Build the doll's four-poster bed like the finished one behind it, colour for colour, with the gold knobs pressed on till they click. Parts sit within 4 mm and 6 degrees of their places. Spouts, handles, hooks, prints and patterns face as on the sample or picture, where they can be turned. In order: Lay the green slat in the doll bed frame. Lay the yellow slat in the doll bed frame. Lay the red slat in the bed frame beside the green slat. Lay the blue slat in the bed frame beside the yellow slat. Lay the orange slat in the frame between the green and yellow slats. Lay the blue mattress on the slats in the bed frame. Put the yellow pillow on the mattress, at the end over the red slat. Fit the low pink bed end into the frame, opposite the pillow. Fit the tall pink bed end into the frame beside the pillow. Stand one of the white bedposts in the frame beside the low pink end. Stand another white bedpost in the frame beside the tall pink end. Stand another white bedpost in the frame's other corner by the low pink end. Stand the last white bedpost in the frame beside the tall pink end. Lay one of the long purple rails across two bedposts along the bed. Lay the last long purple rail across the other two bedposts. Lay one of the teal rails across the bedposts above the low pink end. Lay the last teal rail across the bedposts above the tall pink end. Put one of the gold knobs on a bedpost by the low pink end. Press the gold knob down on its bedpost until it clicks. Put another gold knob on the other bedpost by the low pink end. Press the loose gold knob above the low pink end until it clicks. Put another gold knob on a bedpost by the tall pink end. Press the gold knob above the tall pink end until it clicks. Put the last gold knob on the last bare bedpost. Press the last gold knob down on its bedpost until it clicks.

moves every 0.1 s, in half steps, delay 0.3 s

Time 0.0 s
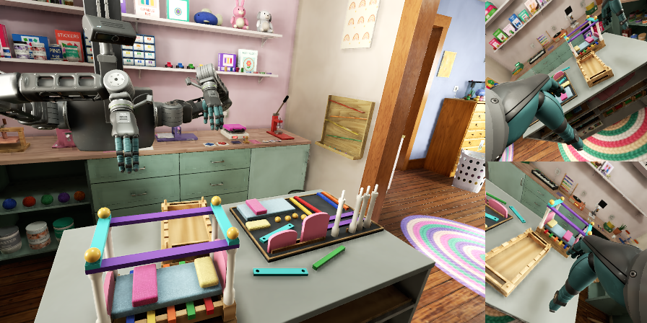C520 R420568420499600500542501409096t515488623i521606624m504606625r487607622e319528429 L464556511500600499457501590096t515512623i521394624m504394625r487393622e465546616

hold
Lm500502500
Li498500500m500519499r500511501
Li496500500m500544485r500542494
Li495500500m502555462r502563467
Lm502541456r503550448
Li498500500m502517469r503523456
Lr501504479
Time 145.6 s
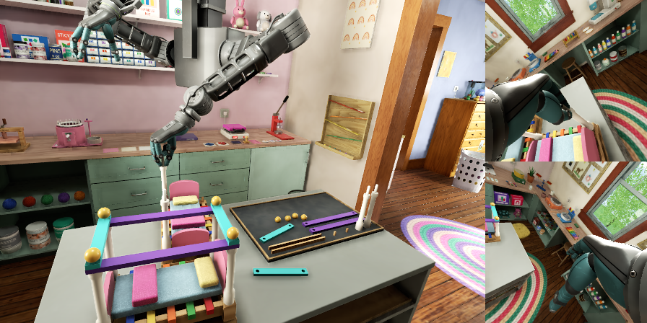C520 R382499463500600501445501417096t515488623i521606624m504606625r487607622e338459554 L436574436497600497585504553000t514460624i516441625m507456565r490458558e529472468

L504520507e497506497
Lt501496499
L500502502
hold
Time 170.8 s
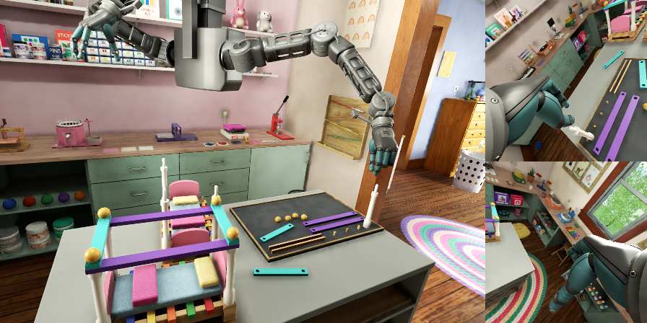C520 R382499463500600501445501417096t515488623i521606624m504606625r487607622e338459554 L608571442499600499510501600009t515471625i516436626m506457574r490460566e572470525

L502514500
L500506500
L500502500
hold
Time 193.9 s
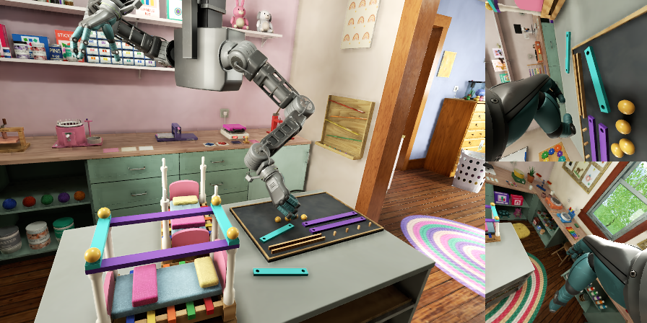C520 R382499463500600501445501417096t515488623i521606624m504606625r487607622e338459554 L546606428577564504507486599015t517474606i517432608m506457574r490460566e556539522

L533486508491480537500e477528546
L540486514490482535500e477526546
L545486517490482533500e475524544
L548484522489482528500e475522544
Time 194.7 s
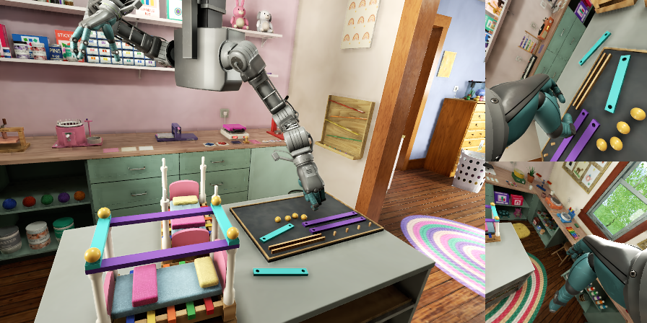C520 R382499463500600501445501417096t515488623i521606624m504606625r487607622e338459554 L560602433528595510483495598015t517474606i517432608m506457574r490460566e546552542

L548486534487486513500e478510532
L546488533487488511500e479510530
L542488532489488510500e481508526
L538490532490488508500e484506523
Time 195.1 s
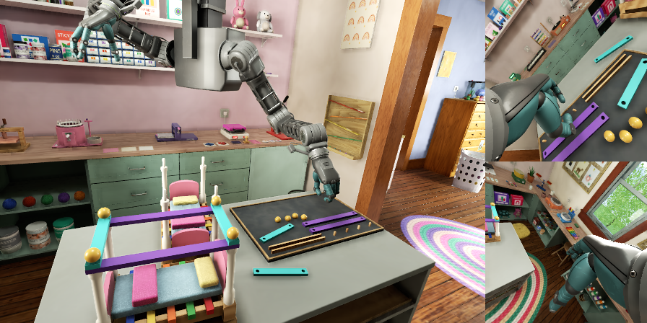C520 R382499463500600501445501417096t515488623i521606624m504606625r487607622e338459554 L570599440513599502472502596015t517474606i517432608m506457574r490460566e541555550

L532490528492490506500e485504519
L527492525493492504500e488502516
L522492520493494503500e491502512
L519496517495494503500e491502510
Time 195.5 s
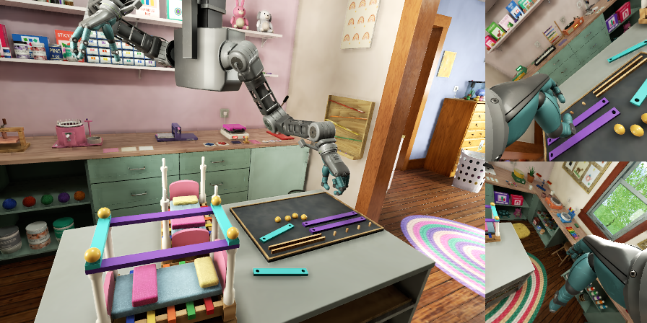C520 R382499463500600501445501417096t515488623i521606624m504606625r487607622e338459554 L579597447506600494463508593015t517474606i517432608m506457574r490460566e537557556

L512498511e495502505
L505498505
L501500502
hold
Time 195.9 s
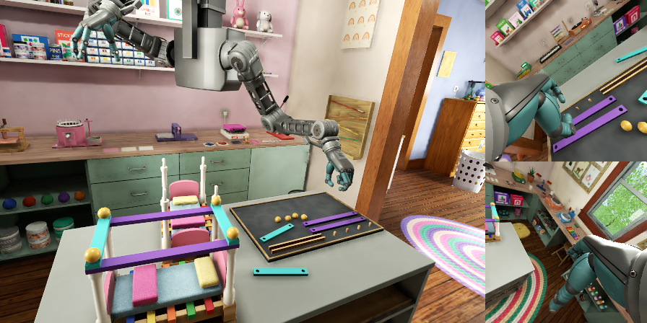C520 R382499463500600501445501417096t515488623i521606624m504606625r487607622e338459554 L583595451504599490459510590015t517474606i517432608m506457574r490460566e535557559

hold
L501518502498498500500
L503540505
L501560504
L501568502
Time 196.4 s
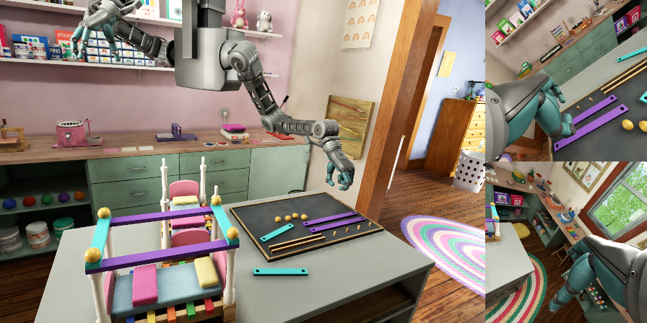C520 R382499463500600501445501417096t515488623i521606624m504606625r487607622e338459554 L584595452504599490459510590015t517474606i517432608m506457574r490460566e534557560

L502570500499500498500
L500566500
L500548500
L500530500
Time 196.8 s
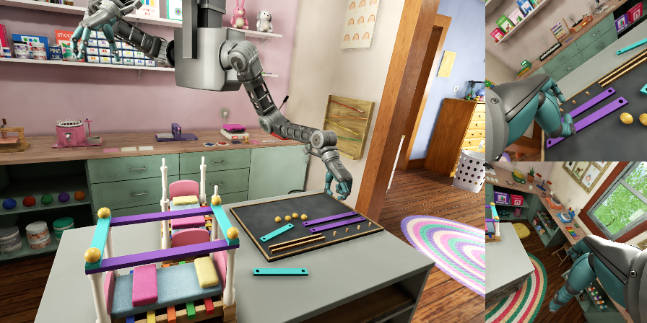C520 R382499463500600501445501417096t515488623i521606624m504606625r487607622e338459554 L584607452504599490458511590015t517474606i517432608m506457574r490460566e532559559

L500516500
hold
hold
hold
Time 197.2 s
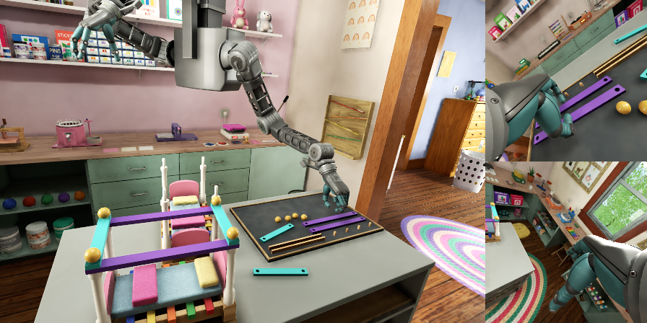C520 R382499463500600501445501417096t515488623i521606624m504606625r487607622e338459554 L584618452505599489458512590015t517474606i517432608m506457574r490460566e530560558

hold
L501508502502500500500
L501518502
L500520502
L500520502
L500522500
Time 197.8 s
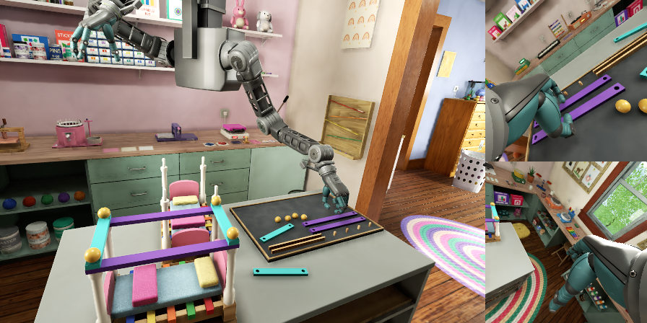C520 R382499463500600501445501417096t515488623i521606624m504606625r487607622e338459554 L584619453505599490458511590015t517474606i517432608m506457574r490460566e530560558

L500520500
L500518500
L500516502
L497508505
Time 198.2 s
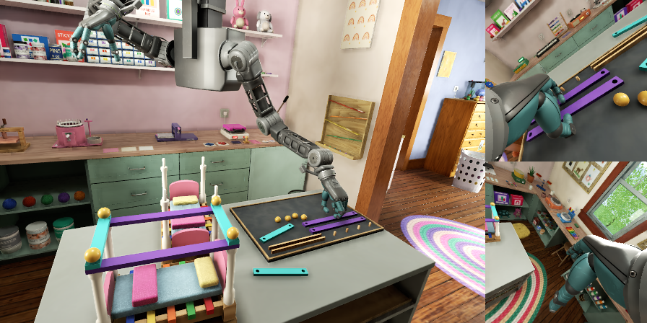C520 R382499463500600501445501417096t515488623i521606624m504606625r487607622e338459554 L584624453505599490458511590015t517474606i517432608m506457574r490460566e529561557

L495504513501498502500
L495502513507498504500
L498504508513500505500
L500500500511500505500
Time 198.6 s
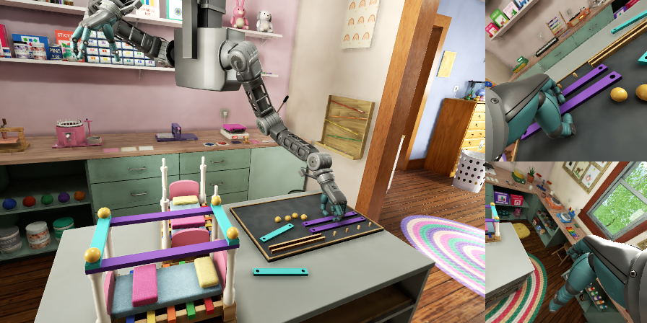C520 R382499463500600501445501417096t515488623i521606624m504606625r487607622e338459554 L584627453505599490458511590015t517474606i517432608m506457574r490460566e529561556

L500500500
hold
hold
hold
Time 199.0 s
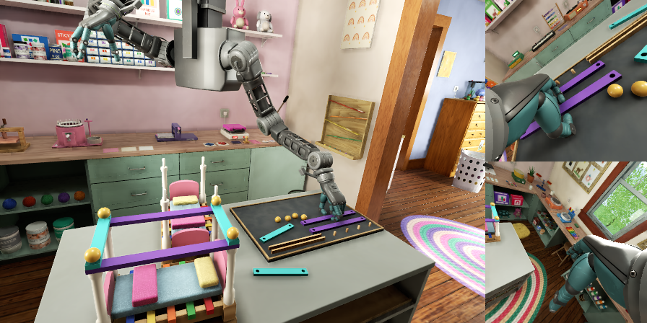C520 R383499463500600501445501417096t515488623i521606624m504606625r487607622e338459554 L583627455501600497457503590015t517474606i517432607m506457574r490460566e530561556

Lt500497499i500503499m500500499r500500499
L500502500t500495500i500504500m500499500r500499500
Li500504500m500499500r500499500
Li500504501m500500501r500500501
Li500505500r500501500
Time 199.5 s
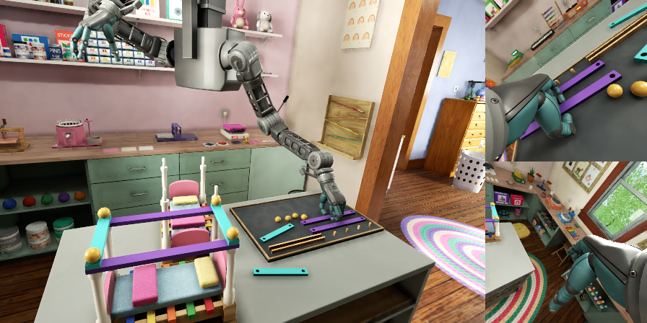C520 R382499463500600501445501417096t515488623i521606624m504606625r487607622e338459554 L583628455501600497457503590013t517473606i517433607m506457574r490460566e530561556

Lt500498500i500502500
Lt500501499
Lt500498498i500503498m500500498r500500498
Li501504498m500500497r500500497
Lm500500497r500500497
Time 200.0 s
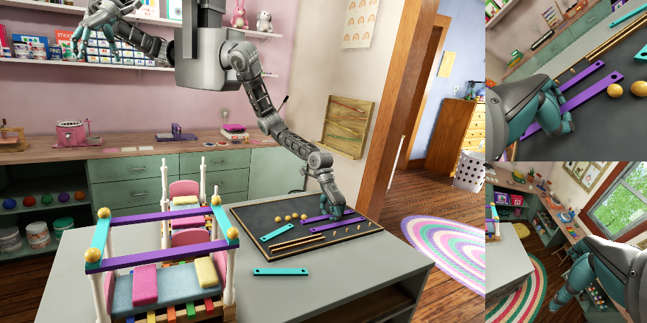C520 R382499463500600501445501417096t515488623i521606624m504606625r487607622e338459554 L583628455501600497457503590008t517470607i518437608m506456575r490460566e530561556

Lt501496499i501505498m500500497r500500497
Lm500500497r500500497
Lm500500497r500500497
Lm500500497r500500497
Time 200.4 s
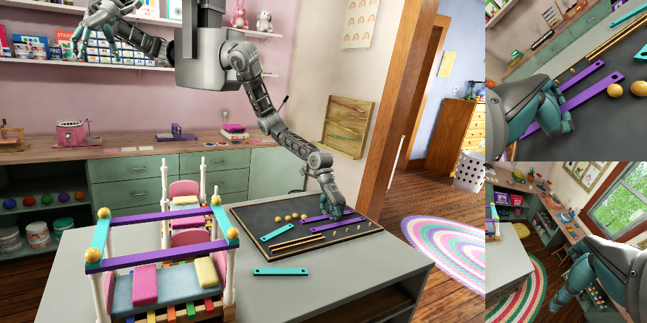C520 R382499463500600501445501417096t515488623i521606624m504606625r487607622e338459554 L583628455501600497457503590007t517469606i518438607m506456572r490460563e530561556

L500496500
L500482500m500500497r500499497
L496466499500502500500
L483454494500508500500m500500497
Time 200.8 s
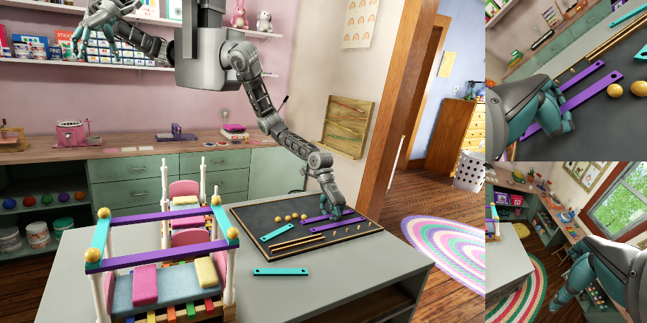C520 R382499463500600501445501417096t515488623i521606624m504606625r487607622e338459554 L583628455501600497457503590007t518469606i518438608m506456568r490460560e530561556

L466446488500516500500r500499499
L447442481500524500500
L431442478500532500500m500499499r500498499
L424444474501536502500
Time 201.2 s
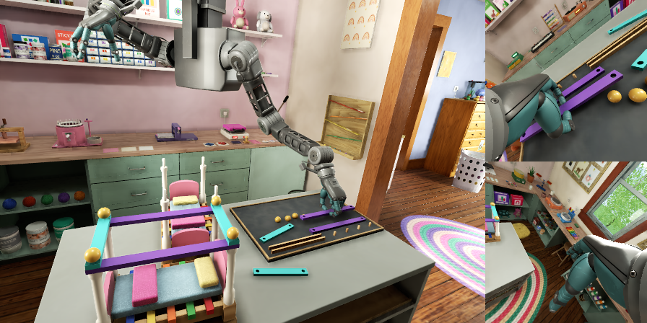C520 R382499463500600501445501417096t515488623i521606624m504606625r487607622e338459554 L582621455501600497459503591007t518469606i518438608m506456565r490459557e531560558

L422446473501536502500
L422448473500536500500
L422450473500536500500
L422450473501536502500
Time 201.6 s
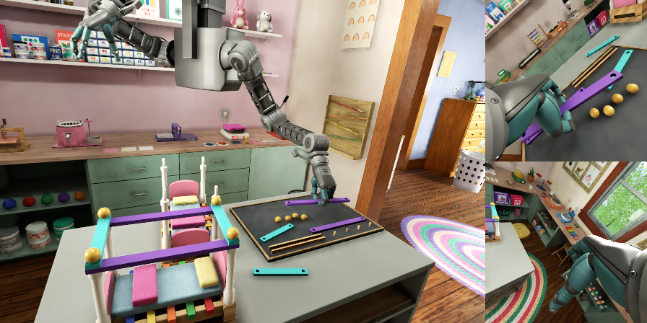C520 R382499463500600501445501417096t515488623i521606624m504606625r487607622e338459554 L568609450501600497480503598007t518469606i518438608m506455563r490457556e535557560

L422450473500534502500
L422452473500534500500
L422454473500536500500e519494461
L422454473500536502500
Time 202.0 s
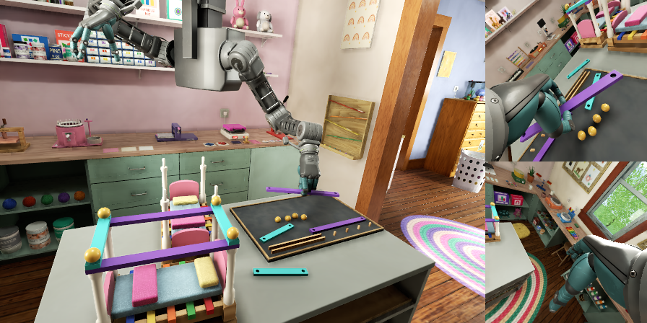C520 R382499463500600501445501417096t515488623i521606624m504606625r487607622e338459554 L551597444500600497507503600007t518469606i518438608m506455563r490457556e540554558

L422458475501536502500
L424458474502536500500
L424458472500536500500
L422460473500534502500
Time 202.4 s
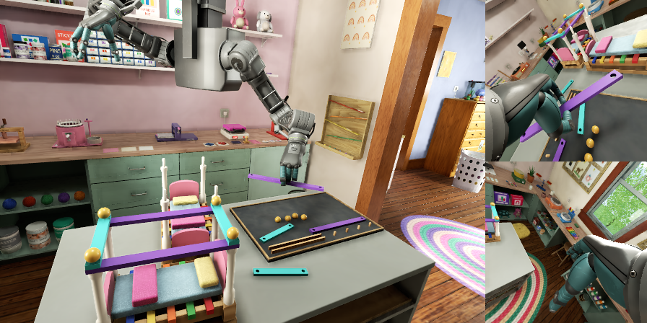C520 R382499463500600501445501417096t515488623i521606624m504606625r487607622e338459554 L534587438500600497534503594007t518469606i518438608m506455563r490457556e545552550

L422464473500534502500
L424464474500536502500
L424464474500536500500
L422466473500536500500
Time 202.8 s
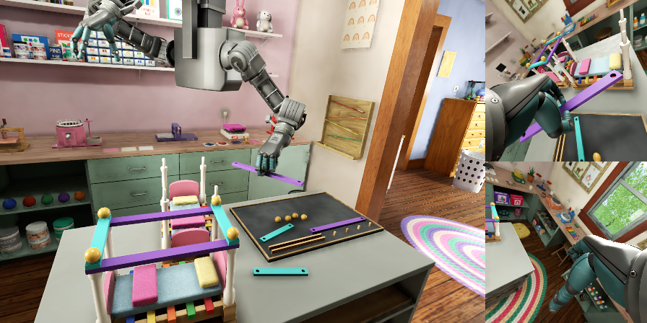C520 R382499463500600501445501417096t515488623i521606624m504606625r487607622e338459554 L516578432499600498558503582007t518469606i518438608m506455563r490457556e549550537

L422468471500534502500
L424468474500534502500
L426470474498534501500
L432478476498532501500
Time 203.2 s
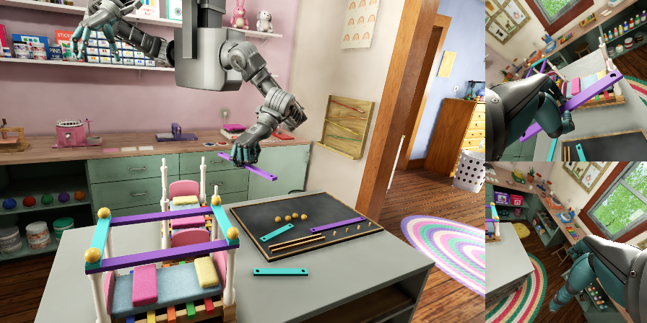C520 R382499463500600501445501417096t515488623i521606624m504606625r487607622e338459554 L499570426498600498578503563007t518469606i518438608m506455563r490457556e550546521

L441486480500528500500
L454498485500522500500
L468510488500514502500
L483520494500508502500
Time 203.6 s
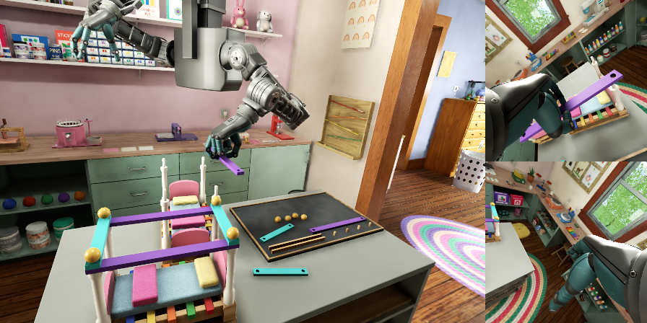C520 R382499463500600501445500417096t515488623i521606624m504606625r487607622e338459554 L483564420497600498591504541007t518469606i518438608m506455563r490457556e547540505

L494520499
L500514500
hold
hold
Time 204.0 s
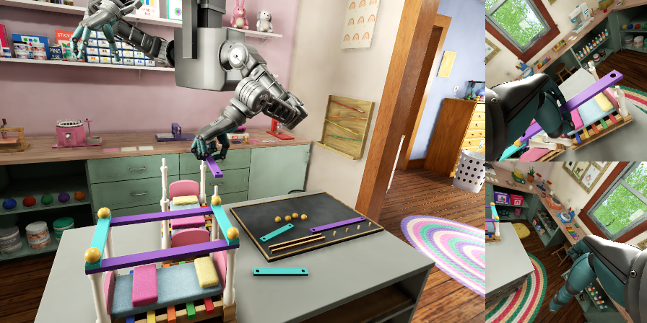C520 R382499463500600501445501417096t515488623i521606624m504606625r487607622e338459554 L475565418497600498595504530007t518469606i518438608m506455563r490457556e544539499

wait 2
L498502500
L500506500
L500508502
L500508502
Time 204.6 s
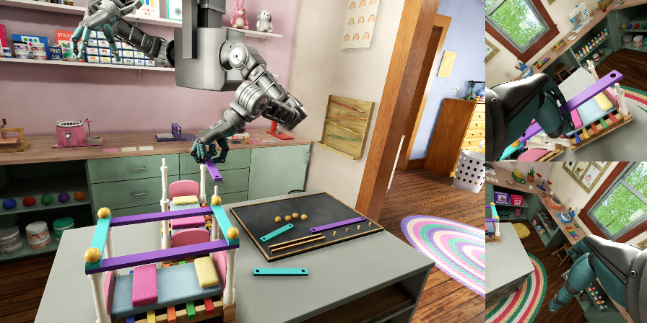C520 R382499463500600501445501417096t515488623i521606624m504606625r487607622e338459554 L475567418497600498595504530007t518469606i518438608m506455563r490457556e543540499

L500508502500502500500
L500508500
L500508500
L500508500
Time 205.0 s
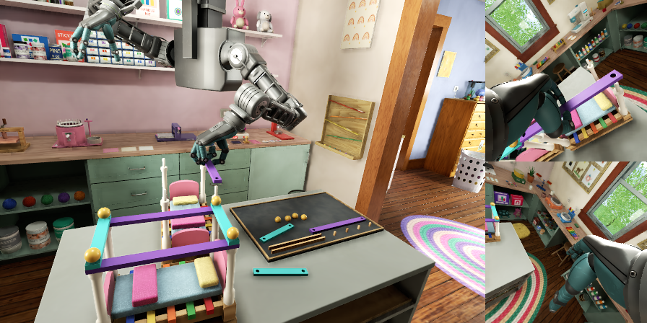C520 R382499463500600501445501417096t515488623i521606624m504606625r487607622e338459554 L475569418497600498595504530007t518469606i518438608m506455563r490457556e543540499

L500508502
L500508502
L500508500t499496498
L500508500
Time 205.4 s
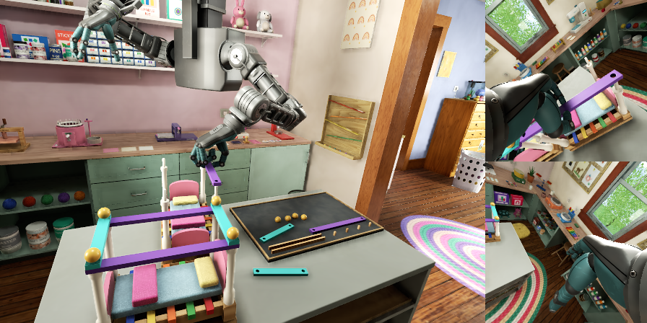C520 R382499463500600501445501417096t515488623i521606624m504606625r487607622e338459554 L475571418497600498596504529007t518469606i518438608m506455563r490457556e543541500

L500506500
L500504500
hold
L500502500
